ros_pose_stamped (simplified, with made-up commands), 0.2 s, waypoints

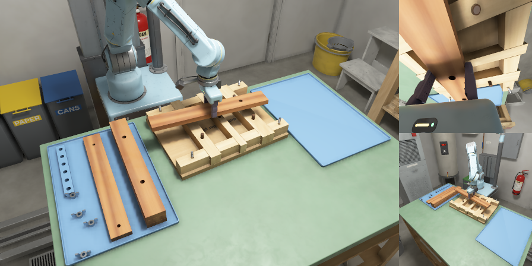R 444 201 120, 0 0 -100, -100 6 0, 57. Base. Camera 1234 -187 821, -66 30 -69, 41 91 0
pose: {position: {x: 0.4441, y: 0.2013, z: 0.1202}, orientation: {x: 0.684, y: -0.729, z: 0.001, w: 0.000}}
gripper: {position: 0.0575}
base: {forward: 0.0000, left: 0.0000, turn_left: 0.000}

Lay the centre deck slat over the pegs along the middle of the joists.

pose: {position: {x: 0.4390, y: 0.2226, z: 0.1138}, orientation: {x: 0.716, y: -0.698, z: 0.001, w: 0.001}}
gripper: {position: 0.0477}
base: {forward: 0.0000, left: 0.0005, turn_left: 0.000}
